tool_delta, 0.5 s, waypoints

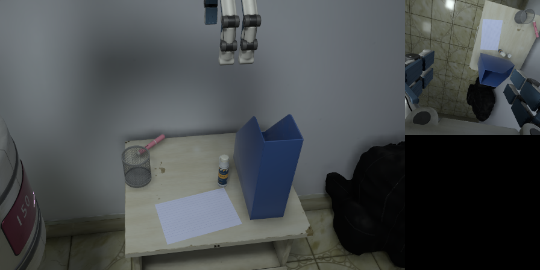R 45 276 542, 0 100 0, -15 0 99, 120. Camera 872, 2 65 76, 100 -3 0

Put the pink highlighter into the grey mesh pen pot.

R507517521500500500455
